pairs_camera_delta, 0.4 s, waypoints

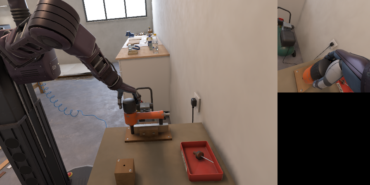R -46 50 747, 8 91 40, 85 -28 46, 63, tips 12 1 105, 18 77 106, 3 77 105, -11 77 102, -23 78 91. Base. Camera 524, -9 -91 -41

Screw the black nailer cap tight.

position x=+0 y=+0 z=-2 rotation rx=-2.1 ry=-27.2 rz=-12.0 grip=+1 thumb thumb_x=+0 thumb_y=-1 thumb_z=+0 index index_x=+0 index_y=+1 index_z=+0 middle middle_x=+0 middle_y=+0 middle_z=+0 ring ring_x=+0 ring_y=+0 ring_z=+0 little little_x=+0 little_y=+0 little_z=+0 | base forward=+0 left=+0 turn_left=+0.0
